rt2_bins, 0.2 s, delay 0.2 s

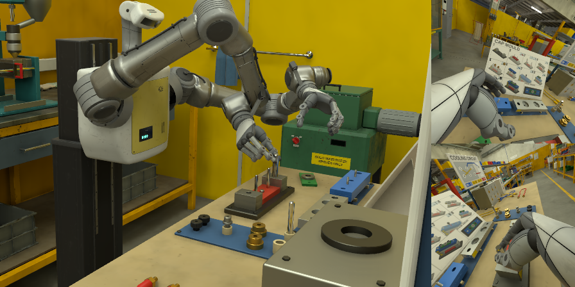R 551 -70 101, 81 -7 -58, -9 -100 1, 3, tips 16 36 134, 17 63 136, 7 48 68, -11 47 60. L 628 55 181, -1 -82 -58, -100 2 0, 71, tips 12 -7 134, 25 -94 136, 7 -95 135, -11 -95 131. Base. Camera 963 -1408 484, -39 89 -24, 91 41 3

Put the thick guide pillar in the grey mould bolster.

0 129 128 127 128 128 128 255 127 122 130 127 134 131 128 128 128 128 128 128 128 128 128 128 128 128 81 128 128 128 128 128 128 128 128 128 128 128 128 128 128 128
